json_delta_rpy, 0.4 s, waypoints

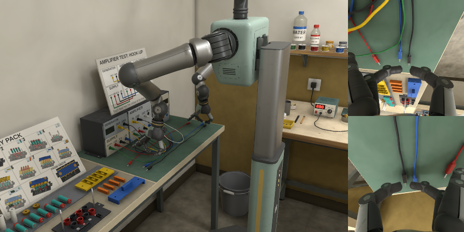R 366 -324 31, 7 -25 -97, 100 -5 8, 14, tips 0 -17 129, 23 100 131, 0 15 130, -23 100 131. L 396 246 67, 11 23 -97, -99 12 -9, 14, tips 0 17 129, 23 -103 129, 0 -15 131, -23 -102 129. Base. Camera -407 1434 815, 46 -81 -36, -88 -48 -3

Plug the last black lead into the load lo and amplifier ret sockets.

{"right": {"position": {"x": 0.2, "y": -0.2, "z": -0.1}, "thumb": {"thumb_x": 0.0, "thumb_y": 0.5, "thumb_z": 0.3}, "index": {"index_x": 0.0, "index_y": 3.0, "index_z": -2.9}, "middle": {"middle_x": 0.0, "middle_y": -0.6, "middle_z": -0.4}, "ring": {"ring_x": 0.0, "ring_y": 2.5, "ring_z": -2.2}}, "left": {"position": {"x": -1.2, "y": 22.6, "z": -34.1}, "rotation": {"roll": 0.1, "pitch": 0.1, "yaw": 3.9}, "thumb": {"thumb_x": 0.0, "thumb_y": 0.3, "thumb_z": 0.1}, "index": {"index_x": 0.0, "index_y": 0.1, "index_z": 0.1}, "middle": {"middle_x": 0.0, "middle_y": 0.6, "middle_z": -0.3}, "ring": {"ring_x": 0.0, "ring_y": 0.0, "ring_z": -0.3}}, "base": {"forward": -0.1, "left": 0.0, "turn_left": 0.0}}
